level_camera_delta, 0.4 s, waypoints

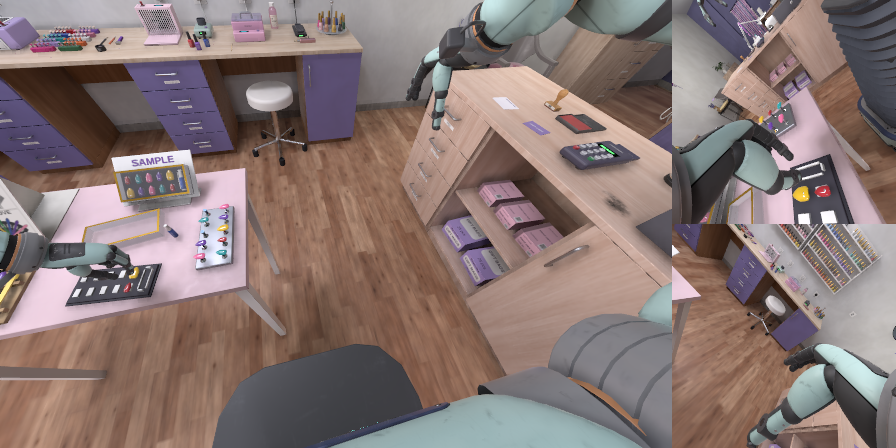R 163 205 396, 0 100 0, -23 0 97, 81, tips 13 -10 103, 18 89 104, 3 90 105. L -429 455 181, -1 100 -1, -85 -1 -53, 6, tips 13 -26 104, 16 -52 106, 6 -37 58. Base. Camera 528, 3 82 57, 100 -4 0

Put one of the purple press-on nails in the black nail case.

R500500500 L545496536501435500501t500500500i501500500m500500501 B500500500
